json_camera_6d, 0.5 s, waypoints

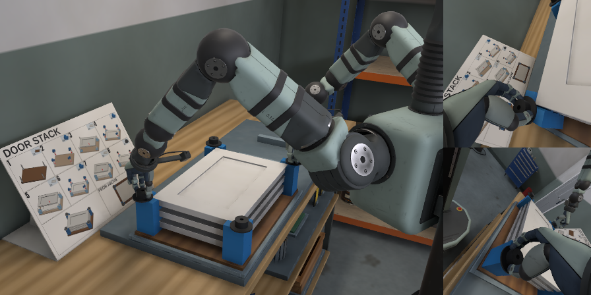R 224 32 1340, -5 91 41, -61 30 -73, 23, tips 2 21 103, 20 53 104, 8 59 104, -8 36 47. L -196 111 1129, -2 91 41, 52 36 -77, 23, tips 18 -21 103, 20 -57 104, 4 -57 104, -9 -36 47. Base. Camera 716, 3 -91 -41
{"right": {"position": [0.224, 0.032, 1.340], "rotation": [0.791, 0.285, -0.541, -0.610, 0.302, -0.733], "gripper": 0.023, "thumb": [0.002, 0.021, 0.103], "index": [0.020, 0.053, 0.104], "middle": [0.008, 0.059, 0.104], "ring": [-0.008, 0.036, 0.047]}, "left": {"position": [-0.196, 0.111, 1.129], "rotation": [0.853, -0.196, 0.484, 0.521, 0.364, -0.772], "gripper": 0.023, "thumb": [0.018, -0.021, 0.103], "index": [0.020, -0.057, 0.104], "middle": [0.004, -0.057, 0.104], "ring": [-0.009, -0.036, 0.047]}, "base": [0.000, 0.000, 0.000]}

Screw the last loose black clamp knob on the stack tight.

{"right": {"position": [0.218, 0.024, 1.342], "rotation": [0.949, 0.158, -0.273, -0.314, 0.385, -0.868], "gripper": 0.024, "thumb": [0.002, 0.020, 0.103], "index": [0.020, 0.054, 0.103], "middle": [0.008, 0.060, 0.104], "ring": [-0.008, 0.036, 0.047]}, "left": {"position": [-0.199, 0.109, 1.128], "rotation": [0.600, -0.317, 0.734, 0.800, 0.255, -0.543], "gripper": 0.026, "thumb": [0.018, -0.020, 0.103], "index": [0.020, -0.058, 0.105], "middle": [0.004, -0.058, 0.104], "ring": [-0.009, -0.037, 0.046]}, "base": [0.000, 0.000, 0.000]}
